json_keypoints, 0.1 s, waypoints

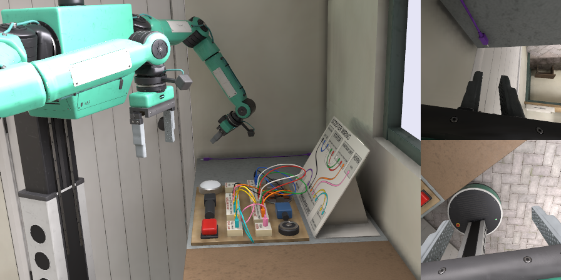R 457 -242 376, 0 0 -100, 1 -100 0, 110. L 137 708 98, -72 3 -70, -2 -100 -2, 24. Base. Camera 1026 -1109 671, -43 86 -27, 90 43 -5
{"right": {"points": [457.4, -242.0, 495.7, 456.2, -177.2, 375.6, 457.4, -307.2, 375.8]}, "left": {"points": [223.2, 704.1, 181.2, 136.9, 685.7, 97.0, 137.6, 729.5, 98.1]}, "base": [0.0, 0.0, 0.000]}

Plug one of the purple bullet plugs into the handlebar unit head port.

{"right": {"points": [456.1, -243.0, 495.7, 456.0, -178.1, 375.7, 456.0, -308.1, 375.8]}, "left": {"points": [210.3, 723.8, 129.8, 118.6, 704.8, 51.6, 119.8, 748.6, 51.8]}}
